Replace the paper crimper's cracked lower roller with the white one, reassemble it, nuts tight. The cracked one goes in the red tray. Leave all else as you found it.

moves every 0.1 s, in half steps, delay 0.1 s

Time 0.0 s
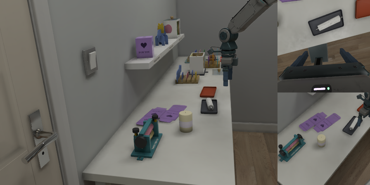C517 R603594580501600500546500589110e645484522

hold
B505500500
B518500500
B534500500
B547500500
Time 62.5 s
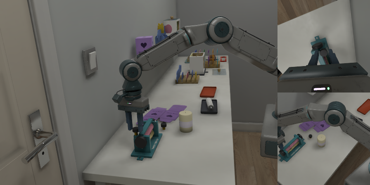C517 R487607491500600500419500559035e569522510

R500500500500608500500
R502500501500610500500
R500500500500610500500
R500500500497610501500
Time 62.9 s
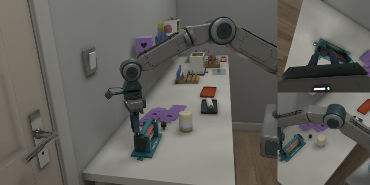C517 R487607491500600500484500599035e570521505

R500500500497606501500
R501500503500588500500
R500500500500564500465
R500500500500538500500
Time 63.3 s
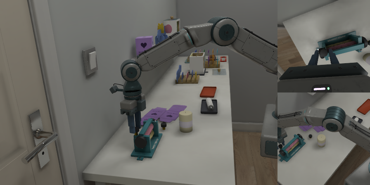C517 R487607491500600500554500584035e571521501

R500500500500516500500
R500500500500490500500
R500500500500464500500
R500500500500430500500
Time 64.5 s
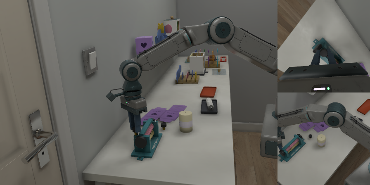C517 R487607491500600499435501576024e569521509

R499498502502388501500
R499498502501388503500
R497496501503386503500
R497496501503386503500
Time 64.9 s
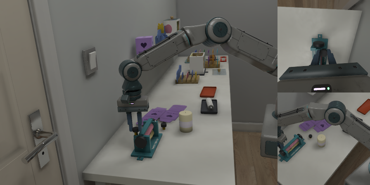C517 R487607491501600499400501507024e568523514

R497496501501388503500
R497496501501388503500
R497496501501388503500
R497496501501386503500
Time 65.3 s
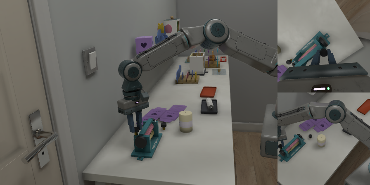C517 R488607491501600500426501433024e567525519

R496496500500390504500
R496496500501410503500
R496496500499434502500
R496496500499464504500
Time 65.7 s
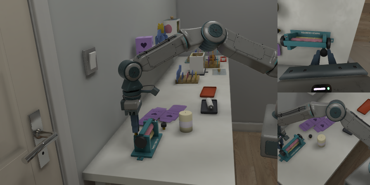C517 R488607491501600501491501400024e566527522

hold
R496496500499498502500
hold
hold
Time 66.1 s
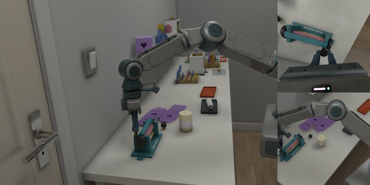C517 R487606491501600500508500400024e566528524

R498496499501506503500
R498490499501514503500
R501480498499524502500
R506474496499532502500
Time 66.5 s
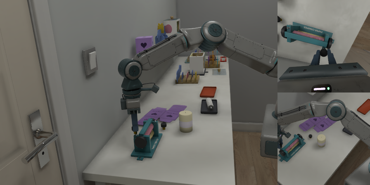C517 R487605491500600500504500400024e567527523

R519474484500540500500
R535480470500546500500
R553496454500550500500
R565512445500550500500
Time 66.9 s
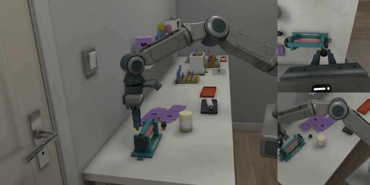C517 R490601488499600500477500403024e570521521

R566534443499550497500
R557554449498550499500
R545574459498550499500
R535582470500546500500
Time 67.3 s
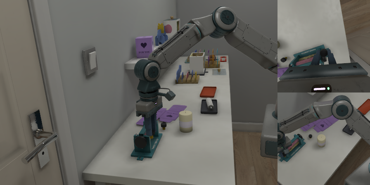C517 R503607477500600500444500417024e575514516

R522580481500536500500
R516568487500526500500
R509548493500516500500
R503530497
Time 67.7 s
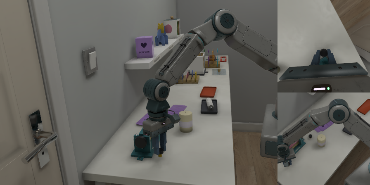C517 R509623472500600500424500435024e572517511

R500518500500502500500
R500510500
R500504500
hold
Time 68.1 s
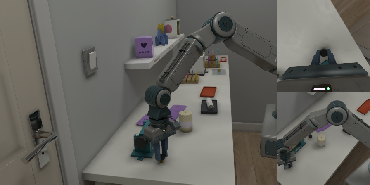C517 R509627471500600500422500438024e571519510

hold
R500500500
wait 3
R500500500500500500517
hold
hold
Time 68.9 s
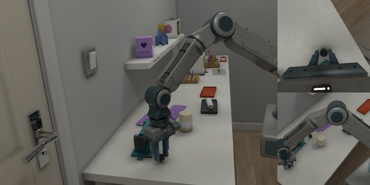C517 R509627471500600500422500438041e571519510

hold
R500496500500502500500
R500490500500506500500
R501476503500514500500
R500454506500526500500
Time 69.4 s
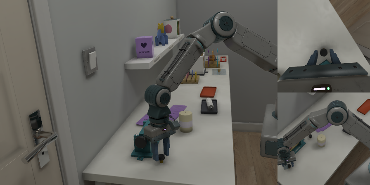C517 R509626471500600500420500440041e571518510

R496436516500538500500
R491422529500548500500
R485424546498552499500
R479438567498554499500
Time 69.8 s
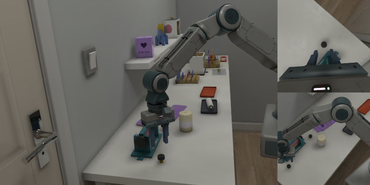C517 R508612476500600500406500465041e576512511

R474458582500556500500
R469476595500556500500
R469490595500552500500
R471496589500546500500
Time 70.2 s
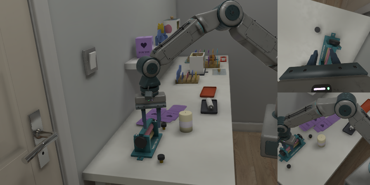C517 R502605493500600500400500504041e579509515

R476498570500538500500
R484498548500526500500
R491498529500514500500
hold
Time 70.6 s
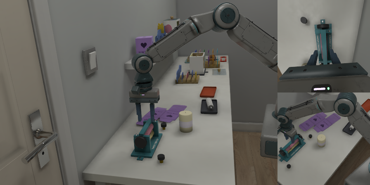C517 R498604506500600500404500528041e578511520

R499500502
hold
hold
hold
R500508500
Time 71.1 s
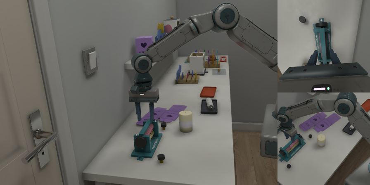C517 R498604507500600500404500529041e578511521

R501516498
R503528499500502500500
R503534499
R500532500
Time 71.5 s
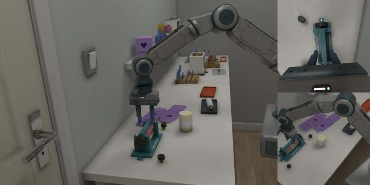C517 R498608506500600500404500529041e577512520

R499522502
R500510500
hold
R500500500
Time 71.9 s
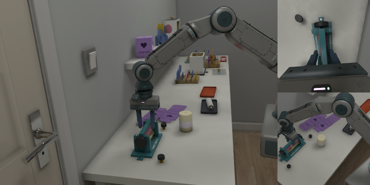C517 R498612506500600500404500529041e576513521

R499500502500500500460
hold
hold
hold
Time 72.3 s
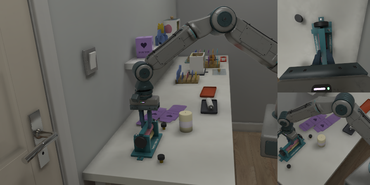C517 R498612506500600500404500529018e576514521

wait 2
R500496500
R500490500
R500478500
R503468499
R503460499
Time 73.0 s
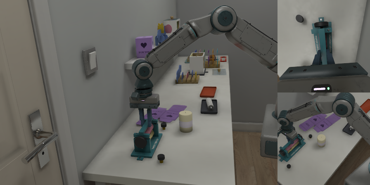C517 R498609506500600500404500529018e576513521

R505458498
R519466494
R536476490
R559494484
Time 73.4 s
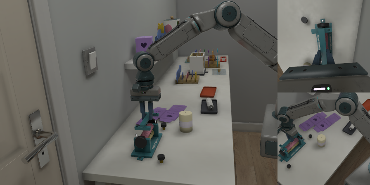C517 R500602506500600500404500529018e580509520

R574510479
R577534477
R565554479
R546576485
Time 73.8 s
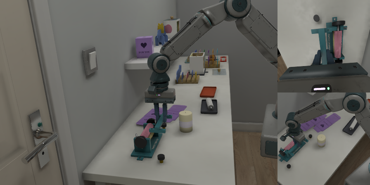C517 R515606501499600500404500529018e588501519

R529586491
R518582496
R510566497
R507546498
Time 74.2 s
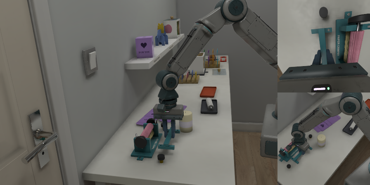C517 R521623500500600500404500529018e584504518

R503530499
R500516500
R499508502
hold
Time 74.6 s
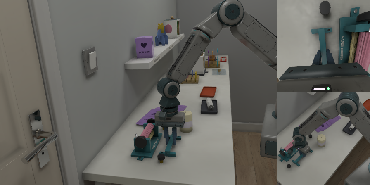C517 R521628499500600500404500529018e581507518

hold
hold
R500500500
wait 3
R500500500500500500522
hold
hold
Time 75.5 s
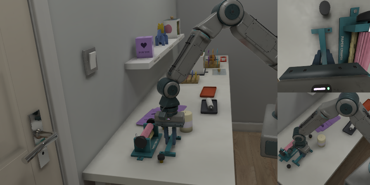C517 R521628499500600500404500529020e581507518

hold
R500496500
R502488501
R499472502
R492450504
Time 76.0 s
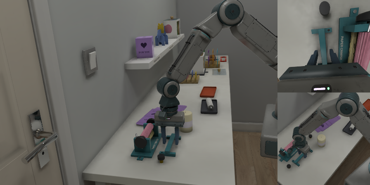C517 R521628499500600500404500529040e581507518

R478432507500500500508
R459426513
R440436518
R425456523
